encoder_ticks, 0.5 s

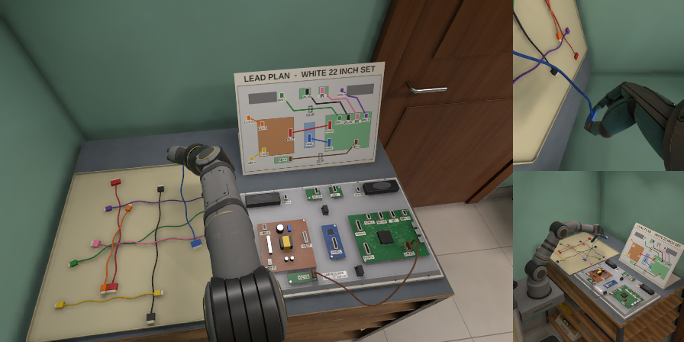R joints -5 35 1 80 68 25 -131, 677 137 983, 65 -11 -76, 32 94 14, 13, tips 13 21 104, 13 55 105, 6 38 52. Torso joints 504. Base. Camera 160 14 1601, 58 -7 -81, -12 -99 0
1987,2448,2064,2957,2824,2329,562,13,13,21,104,13,55,105,6,38,52,504,0,0,2048

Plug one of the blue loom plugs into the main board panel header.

1775,2233,1828,3141,2558,2272,1106,0,14,33,101,15,43,102,5,38,52,504,0,0,2048
